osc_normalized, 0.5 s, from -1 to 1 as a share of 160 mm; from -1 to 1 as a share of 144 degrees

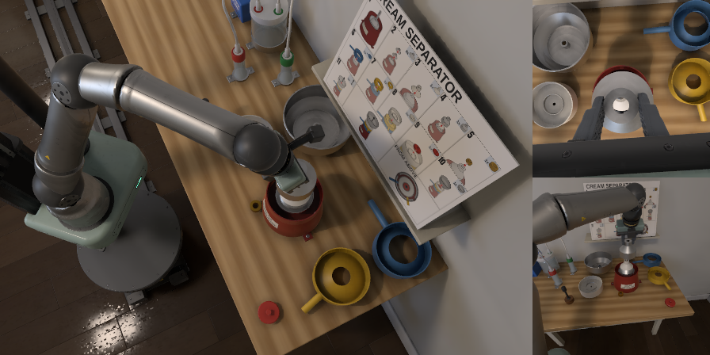R 601 157 1090, 28 28 -92, 72 -70 0, 38. Base. Camera 647 -172 1934, -11 33 -94, 95 31 -1

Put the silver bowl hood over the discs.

[0.012, 0.049, -0.054, 0.003, -0.001, 0.005, 0.49, 0.000, 0.000, 0.000]
